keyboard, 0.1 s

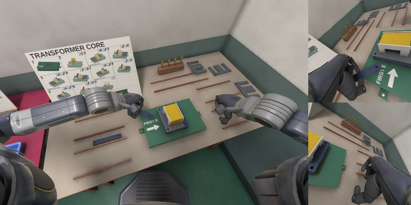R 270 478 277, 0 100 0, 0 0 100, 28, tips 16 17 107, 16 76 108, 6 44 74, -10 40 66, -21 40 59. L -70 520 308, 20 98 -9, -40 -1 -92, 8, tips 18 -30 107, 18 -62 108, 7 -45 62, -10 -43 56, -22 -42 51. Base. Head 0 55. Camera 592, 0 82 57, 100 0 0

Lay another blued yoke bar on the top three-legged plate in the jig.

R> x1 L> d7 r1 w2 e4 x8
